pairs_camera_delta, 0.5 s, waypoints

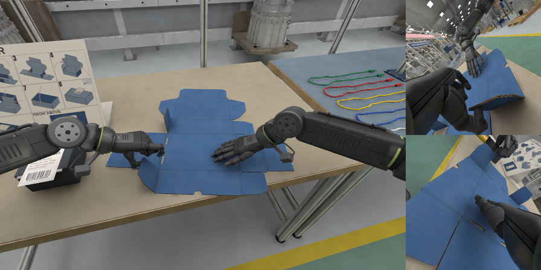R 121 91 592, 4 70 71, -99 -9 13, 26, tips 46 87 62, 22 121 82, 4 131 82, -15 122 82, -34 104 70. L -140 71 521, 32 60 73, -91 42 5, 25, tips 15 -15 89, 13 -67 91, 5 -36 62, -8 -34 56, -18 -33 50. Base. Head 0 45. Camera 472, 0 -71 -70

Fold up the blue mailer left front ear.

R: position x=+4 y=+13 z=+11 rotation rx=-2.0 ry=+3.7 rz=-4.3 grip=-15 thumb thumb_x=+1 thumb_y=+0 thumb_z=+0 index index_x=-1 index_y=-5 index_z=+5 middle middle_x=+2 middle_y=-30 middle_z=+23 ring ring_x=+0 ring_y=-4 ring_z=+4 little little_x=+0 little_y=+0 little_z=+0 | L: position x=+68 y=+2 z=+2 rotation rx=+0.0 ry=+0.3 rz=-0.5 grip=+2 thumb thumb_x=-1 thumb_y=+2 thumb_z=+1 index index_x=+0 index_y=+0 index_z=+0 middle middle_x=+0 middle_y=+0 middle_z=-1 ring ring_x=+0 ring_y=+0 ring_z=+0 little little_x=+0 little_y=+0 little_z=+0 | base forward=+0 left=+0 turn_left=+0.0
